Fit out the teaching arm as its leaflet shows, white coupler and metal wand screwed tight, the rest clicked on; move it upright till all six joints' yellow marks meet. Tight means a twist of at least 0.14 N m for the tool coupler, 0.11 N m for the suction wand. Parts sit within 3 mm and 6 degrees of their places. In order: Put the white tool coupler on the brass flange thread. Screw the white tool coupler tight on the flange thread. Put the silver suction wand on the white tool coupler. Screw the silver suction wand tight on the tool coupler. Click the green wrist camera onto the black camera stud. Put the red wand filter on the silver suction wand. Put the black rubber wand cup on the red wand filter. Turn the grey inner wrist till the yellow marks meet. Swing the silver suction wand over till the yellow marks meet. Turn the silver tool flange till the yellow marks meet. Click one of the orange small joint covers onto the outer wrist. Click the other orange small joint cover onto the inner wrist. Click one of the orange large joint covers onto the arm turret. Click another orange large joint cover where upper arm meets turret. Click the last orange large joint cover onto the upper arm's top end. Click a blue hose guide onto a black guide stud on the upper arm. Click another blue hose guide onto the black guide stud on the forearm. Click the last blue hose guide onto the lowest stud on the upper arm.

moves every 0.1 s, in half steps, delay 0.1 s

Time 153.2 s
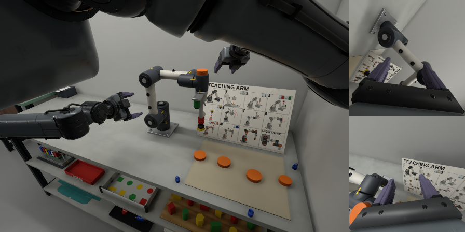C530 R554556436493567574600506504064e564519311 L449585424541536584458426552084e348560354

R570580471509520489500 L423566518462484479500
R568580473509520489500 L423564520462484477500e432464529
R568578473507520491500 L423564520462482477500e431458537
R570578471507520491500 L421564520462482477500
R568576469509520489500 L425566518462484477500
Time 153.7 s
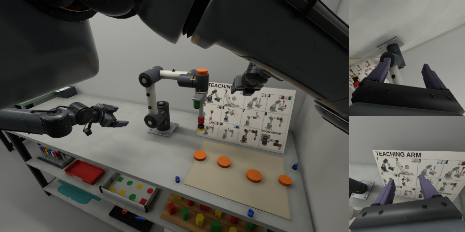C530 R574578428513562578599498486064e562525299 L428603429538556574436459565084e329549362

R564578465509520489500 L427562517464484479500
R559576456509520491500 L441550514471486482500
R552572444512520493500 L459534509479490488500
R543566431512518495500 L478518504487496493500
R532562423512518495500
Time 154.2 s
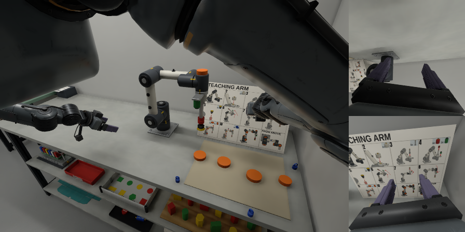C530 R588596416530554579595493469064e558530292 L414615433539567564425483564084e319539368

R526560416512518495500
R520556412514518497500
R520554412514516497500
R520554412512516497500
R520554412512518497500 L500500500
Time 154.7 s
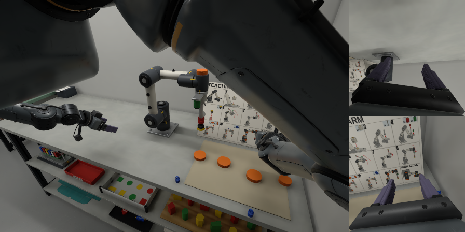C530 R595614390545543578588495452064e550535279 L414615433540567563425484564084e318538369

R518554412514518497500
R518554414514516497500
R518550418512514499500
R515540435508512499500
R511528453506510498500
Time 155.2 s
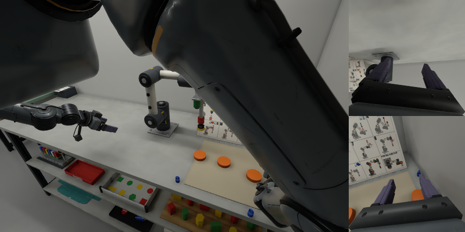C530 R599626369556534576581499441064e542542275 L414615433540567563425484564084e318538369

R506516473504506498500
R503510488502504500500
R504504496
hold
R500500500
hold
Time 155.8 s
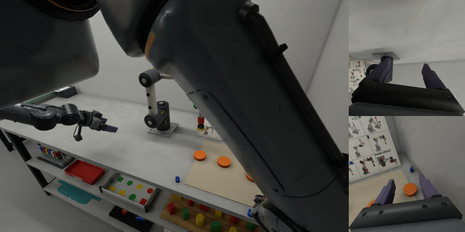C530 R600630364559531574578500437064e538546276 L414615433540567563425484564084e318538369

hold
R508520503
R515538509500500498500
R513542517
R511538517
R509528509
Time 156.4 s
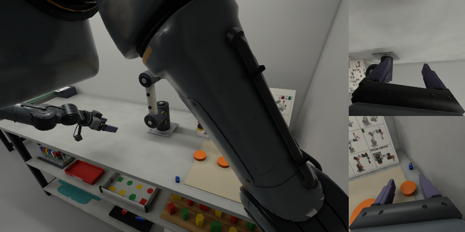C530 R603638367559531574578499438064e534552287 L414615433540567563425484564084e318538369

R504516504
R500506502
hold
hold
R500500500502500500460
R500500500502500500460
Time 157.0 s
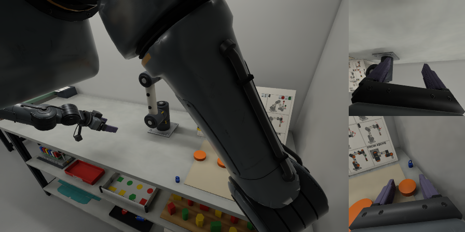C530 R604640367559531574578499437064e533553290 L414615433540567563425484564084e318538369

R500500500500500500460 L500500500
hold
R500500500502500498460
R500500500502500498460
R500502502500500500490
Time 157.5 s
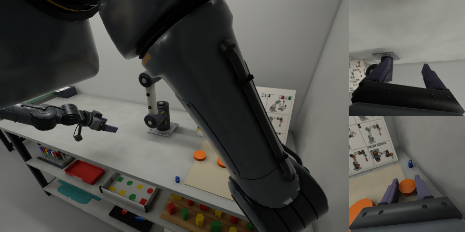C530 R604640367559531574578500438043e532553290 L414615433540567563425484564084e318538369

R500502500500500500490
R500500500502500498490
hold
hold
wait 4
Re503500512
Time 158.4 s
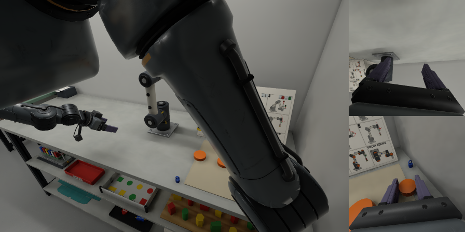C530 R604640367559531574578500438043e533553290 L414615433540567563425484564084e318538369

hold
Re508498521
Re512494523
hold
Re506498522
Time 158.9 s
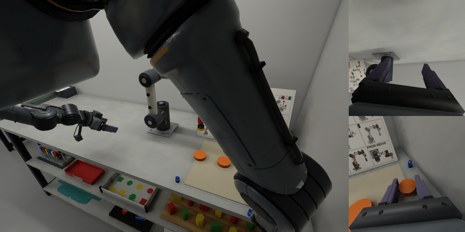C530 R604640367559531574578500438043e536552293 L414615433540567563425484564084e318538369

R498502502
Re500500524
hold
Re499500520
Re502498522
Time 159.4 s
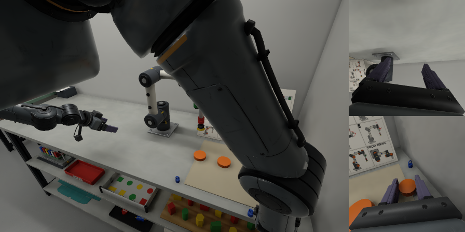C530 R604640367559531574578500438043e538551298 L414615433540567563425484564084e318538369

R496500500
R492484499e526478494
R483466493500500502500e556452470
R469448482502500506500
R442444478507500514500
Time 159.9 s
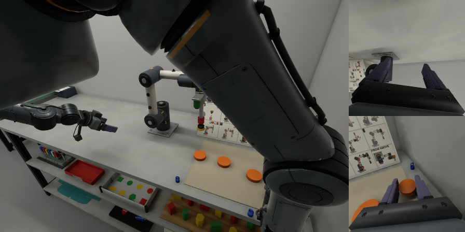C530 R600633366559531575578502437043e548542293 L414615433540567563425484564084e318538369

R413464494514498523500
R397488516520498529500
R392500526522498532500
R390502526523498534500
R393502522523498534500e482520505
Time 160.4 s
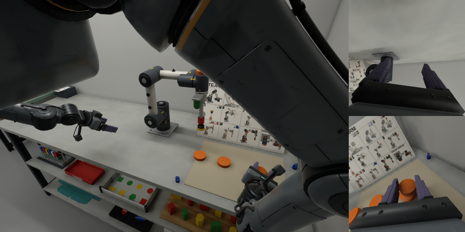C530 R576629369551533580575530441043e551538287 L414615433540567563425484564084e318538369

R393502524522500532500
R394500526522500532500
R391500524523498534500
R393500524523498534500
R393498524522500532500
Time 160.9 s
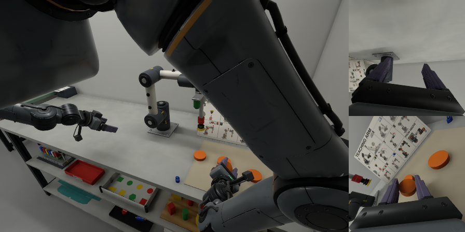C530 R543629376539528588558567453043e542546288 L414615433540567563425484564084e318538369

R393494524523500534500e459534513
R393488524525500538500e459532515
R398478526527502542500
R400468525527504544500
R404456525528506548500
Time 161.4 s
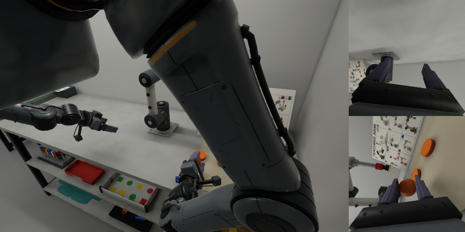C530 R514624383532519593526592472043e530555290 L414615433540567563425484564084e318538369

R410448525528506550500
R414442524528508552500e461520509
R414440524530508552500e455522513
R416438526530508554500e449522512
R422432528532510558500e445522510
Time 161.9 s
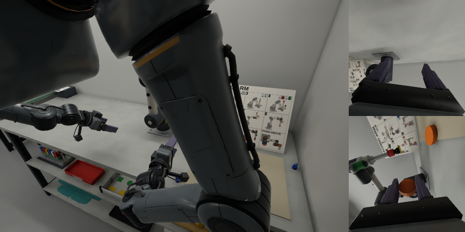C530 R490608390532509594476597499043e518561292 L414615433540567563425484564084e318538369

R432424529535512566500e443520512
R440420530537514569500e443518514
R454416533539516573500e443514516
R464416535539516573500e443512512
R476422534539516573500e443508510
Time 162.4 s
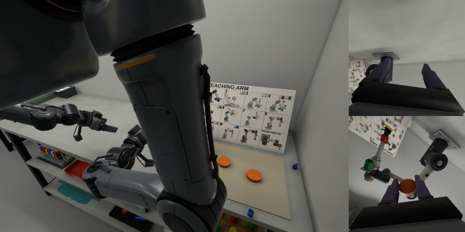C530 R476588398541500591428562532043e505565295 L414615433540567563425484564084e318538369

R488428533540516575500e445506512
R501434536540514575500e453504515
R509440537539514573500e458504523
R517448541539516573500e460502527
R525456544539516573500e464500531
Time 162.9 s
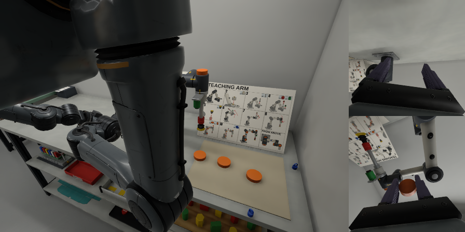C530 R475570408554501584417486554043e491567300 L414615433540567563425484564084e318538369

R534464548539516573500e468498532
R540472553540516575500e471496536
R542478559540518575500e469494542
R541484567539520573500e466492551
R539490573537520571500e462488559
